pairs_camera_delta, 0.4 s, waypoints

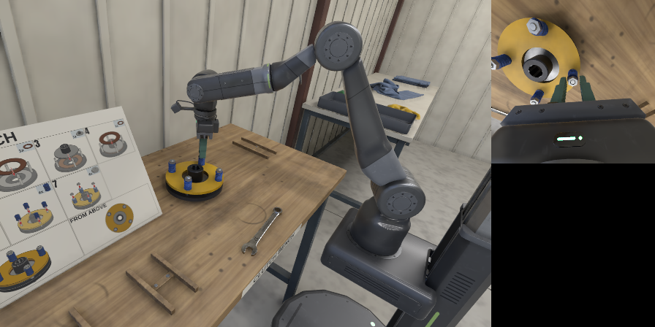R -142 -38 943, -13 86 49, -17 -51 85, 25. Base. Camera 536, 13 -86 -49

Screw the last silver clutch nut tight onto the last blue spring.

position x=+0 y=+0 z=+0 rotation rx=+7.1 ry=-45.4 rz=-26.0 | base forward=+0 left=+0 turn_left=+0.0
